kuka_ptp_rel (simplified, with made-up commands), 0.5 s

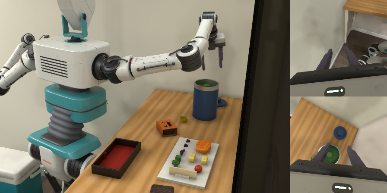R joints 128 70 -106 86 -82 89 -18, 520 -459 250, 37 4 -93, 52 -84 17, 72. L joints -31 43 68 134 -80 98 -29, 302 380 133, 51 -43 -74, -64 -77 0, 52. Torso joints 336. Base. Camera -935 -1092 707, 76 54 -37, 58 -82 0

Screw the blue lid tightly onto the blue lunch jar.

R: PTP_REL {A1 -1.02, A2 -2.65, A3 -0.15, A4 -3.06, A5 0.19, A6 0.81, A7 -3.99}
L: PTP_REL {A1 0.01, A2 0.04, A3 -0.13, A4 -0.09, A5 -0.07, A6 -0.06, A7 -0.04}
